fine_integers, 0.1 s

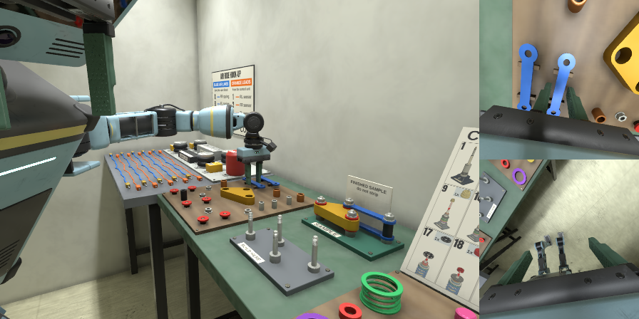R 398 -168 311, 0 0 -100, 0 -100 0, 110. L 512 606 21, 0 0 -100, -83 -56 0, 30. Base. Camera 558 -380 317, -9 97 -22, 100 9 -1
39809,-16845,31071,-31397,43,12,11000,51165,60595,2072,27705,-14801,-71,3020,0,0,0

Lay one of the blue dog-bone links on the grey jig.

39814,-16846,31064,-31397,49,9,11000,51181,60510,2061,27702,-14808,-77,20,-12,6,0
